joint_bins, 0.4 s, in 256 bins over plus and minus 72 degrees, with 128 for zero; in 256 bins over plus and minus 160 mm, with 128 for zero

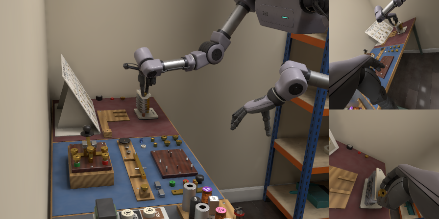R joints 31 -2 55 -36 -108 120, 501 -358 138, -3 -4 -100, -55 -84 5, 23, tips 15 27 124, 22 65 126, 5 65 125, -12 43 56, -28 40 51. L joints -17 37 127 56 -68 -30, 369 289 189, 3 -4 -100, -64 77 -5, 96, tips 15 12 123, 26 -105 124, 5 -106 125, -16 -106 122, -40 -102 103. Torso joints 564. Base. Camera 1228 1324 721, -42 -84 -34, -90 43 5

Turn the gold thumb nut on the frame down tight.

97 128 172 120 172 52 87 128 126 128 129 131 128 128 131 128 128 126 135 129 126 133 128 128 128 128 128 128 255 128 128 128 128 128 128 128 128 128 128 128 128 128 128 128 128 128 128 128
